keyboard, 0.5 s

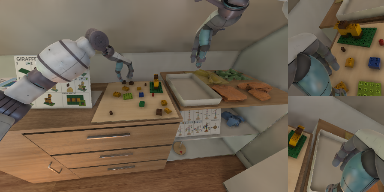R 230 123 424, 0 100 0, 21 0 98, 44, tips 21 26 154, 30 90 155, 5 90 154. L -121 277 576, -1 100 -1, -68 -1 -74, 45, tips 22 -25 153, 30 -91 154, 5 -91 154. Base. Camera 1255, 0 59 80, 100 0 0

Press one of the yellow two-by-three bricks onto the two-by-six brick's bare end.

L> a63 f48 s32 q17 x1
